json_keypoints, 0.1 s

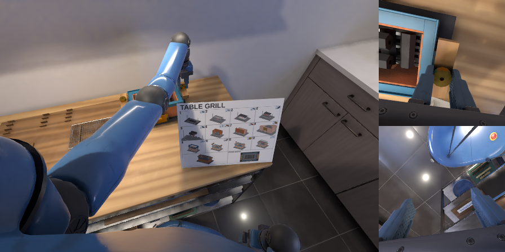R 174 -214 839, 0 0 -100, 0 100 0, 94. L 744 208 1020, 0 0 -100, 52 -85 0, 29. Base. Camera 101 17 1589, 57 14 -81, 24 -97 0
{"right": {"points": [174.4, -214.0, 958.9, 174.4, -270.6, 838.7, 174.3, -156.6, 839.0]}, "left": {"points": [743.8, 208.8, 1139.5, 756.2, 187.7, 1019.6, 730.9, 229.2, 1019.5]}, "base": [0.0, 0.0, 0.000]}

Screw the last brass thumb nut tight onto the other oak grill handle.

{"right": {"points": [174.7, -213.7, 958.9, 174.7, -270.4, 838.7, 174.5, -156.4, 839.1]}, "left": {"points": [744.1, 208.7, 1137.2, 748.8, 189.9, 1017.2, 738.6, 227.0, 1017.2]}, "base": [0.0, -0.1, 0.000]}
